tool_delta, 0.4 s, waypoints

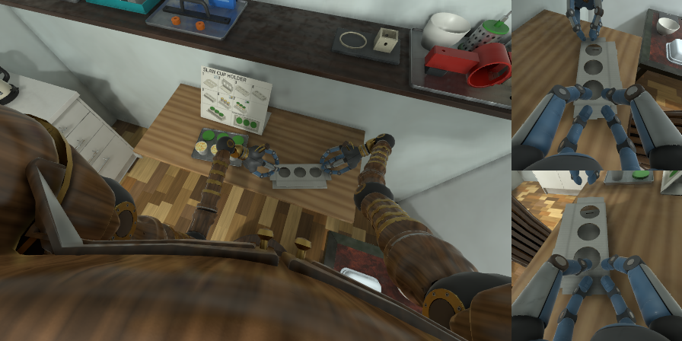R 370 934 472, -76 64 -9, 45 62 64, 31, tips 0 -26 179, 25 0 179, 0 25 178, -26 0 179. L 90 884 437, 77 64 -4, 46 -60 -66, 31, tips 0 25 179, 25 0 179, 0 -26 179, -26 0 179. Camera 1852, 0 90 43, 100 0 0

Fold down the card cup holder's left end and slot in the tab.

R499500501501499501501i500500500m500501500r499501501 L503454525499497497501t500500500i500500500m501499500r500500500
